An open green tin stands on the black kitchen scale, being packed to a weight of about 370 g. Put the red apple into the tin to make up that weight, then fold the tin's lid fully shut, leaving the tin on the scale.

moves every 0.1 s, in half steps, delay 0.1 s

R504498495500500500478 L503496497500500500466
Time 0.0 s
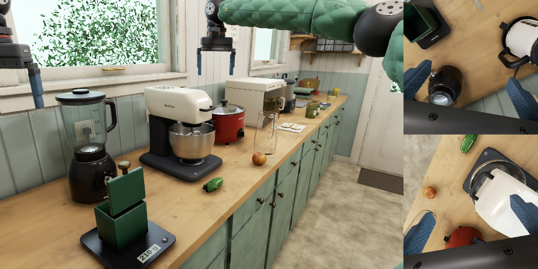C519 R511521480500600500401500487110e603487393 L393532378500600500401500487110e379503254

R514500502500504500500 L507498499500506500500
R531504509500510500500 L513502501502514501500
R558514523500520500500 L524508506504530500500
R587522535500530500500 L535514510506548501500
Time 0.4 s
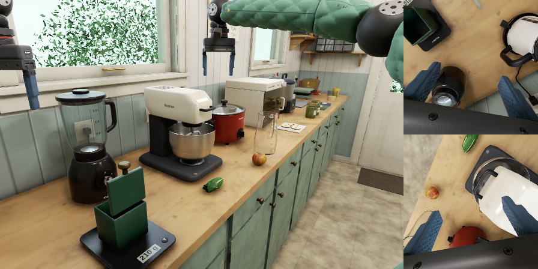C519 R517523482500600500400500494088e607487393 L395533378500600501400500498076e378504255

R609528546500538500500e545520517 L548520516507568499500
R620532551500542500500e550522515 L557524520507582499500
R614540549500542500500e543524516 L559526519508586497500
R611552545500544500500e546530520 L559530519509590495500
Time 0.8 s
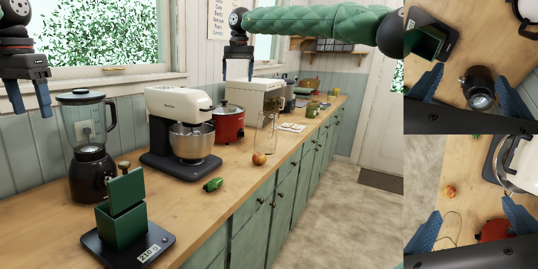C519 R539530492500600500402500522088e621489395 L406538382503600505413500549076e375510259

R598568540502542501500e544536523 L561530520508592492500
R589584536502540501500e540540524 L562530518506590492500
R574602530500536500500 L563532516506590492500
R558612523500532500500e533566536 L563538516504590491500
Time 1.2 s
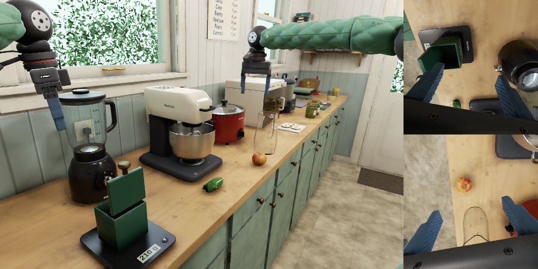C519 R557547500500600500413500549088e634494397 L418545386512599505460500592076e373514265

R541620515500528500500e529574539 L558546516502590490500
R530624511500524500500e516568533 L555552515502588490500
R522626505500522500500e504560530 L548556510500584489500
R516626503500520500500e502568531 L541558505499578491500
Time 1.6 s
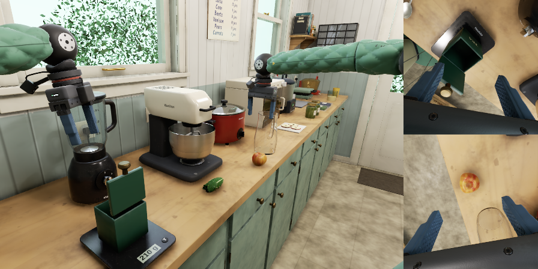C519 R564574503500600500423500564088e642505402 L429556390519598495522500598076e373515274

R514616502502518501500e507578534 L535550504499564493500
R515610500500516500500e504580532 L529542504498552495500
R514586502500514500500 L523528503499538497500
R508554501500510500500 L515516500501522498500
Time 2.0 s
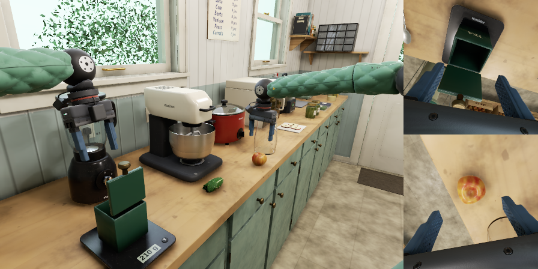C519 R566595504500600499431501572088e646515406 L434565391520597486555500583076e374514280

R503526497 L508508497501512498500
R502508494
R502498496502500501500
hold
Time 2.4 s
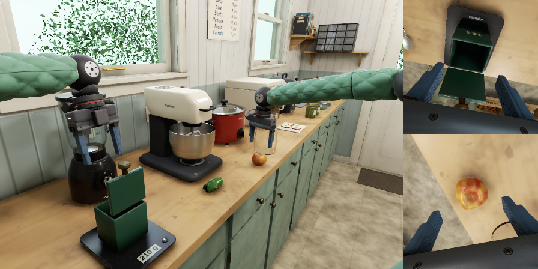C519 R567600504500600500433500574088e646518407 L435567391520597485562499579076e374514282

R504498500
hold
hold
R505494498 L504494495
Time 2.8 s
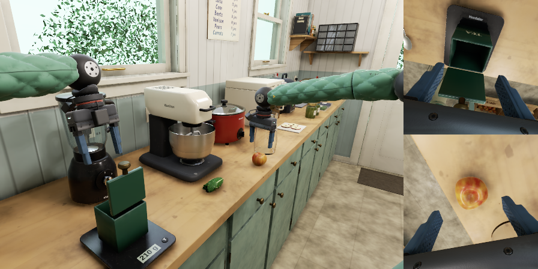C519 R567600504500600500433500574088e647518407 L435567391520597485561500579076e374514282

L504492495
hold
hold
R503498497
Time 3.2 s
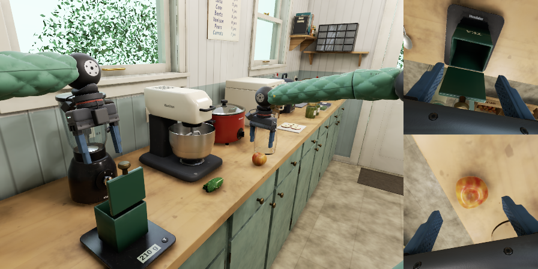C519 R567600504500600500433500574088e647518407 L436567391520597485561500579076e374514282

R503500497
R503512499 L503498497
R503528499500498500500 L506500496
R504550500500496500500 L509504495
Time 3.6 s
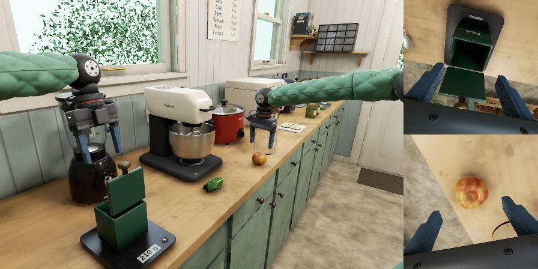C519 R567603504500600500433500574088e647520407 L436567391520597485561499579076e374514282

R504566502 L509504493499498502500
R504572500500498500500 L507504494
R503562499500498500460e475542518 L506500496
R503546497500500500460
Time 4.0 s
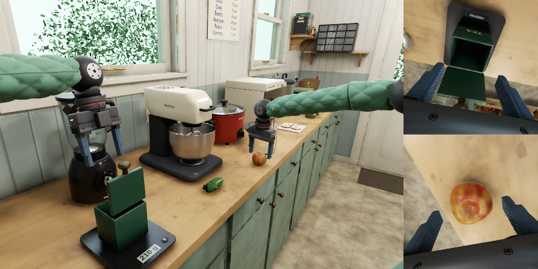C519 R568615505500600500431500573088e647526409 L437568390519597485561500579076e374514282

R502530496502500501460
R502512496
R503502499500500500460
R503502499498500499490
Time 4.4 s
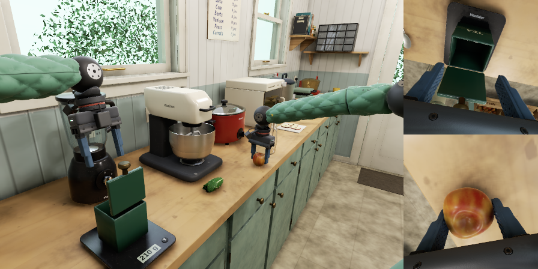C519 R568621505500600501431500573060e646528410 L437568390519597485561500579076e374514282

R503502499500500500490
R503502499500500500490
hold
hold
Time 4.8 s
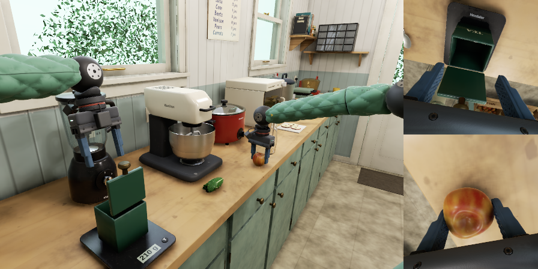C519 R568621505501600500431501573060e646528410 L437568390519597485561500579076e374514282

hold
R500480496
R497454492
R493412486501498503500
R487384475498496504500e489458489 L502496494
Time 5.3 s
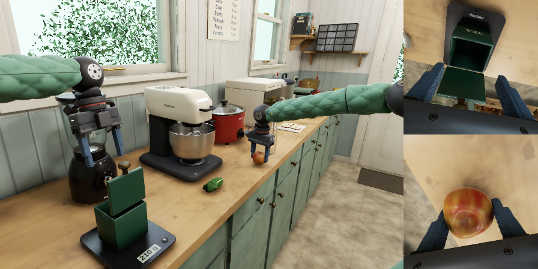C519 R567616504500600500431500573060e647524409 L437569390519597485561500579076e374514282

R474388454492498508500
R455412433486502512500
R437446412481504520500
R426470399476506525500e507512503
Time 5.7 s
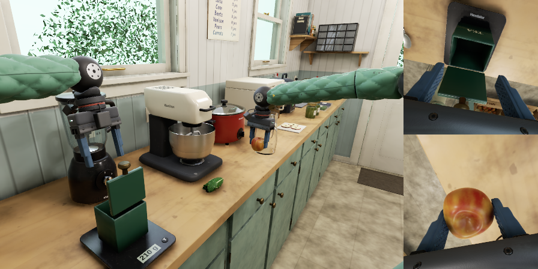C519 R561597496496600496431500572060e649517406 L437568389519597485561500579076e374514282

R420480387472506529500e511520505
R417480384472508529500e510524507
R415478383472508529500e509534510
R413480389474506530500e503536512
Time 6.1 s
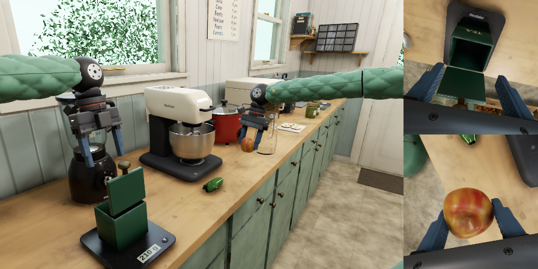C519 R543592472475594478435500576060e655518405 L437568390519597485561500579076e374514282

R409482392474504530500
R406482395474504530500
R402484399475504528500e480550522
R399486405477504529500e470550524
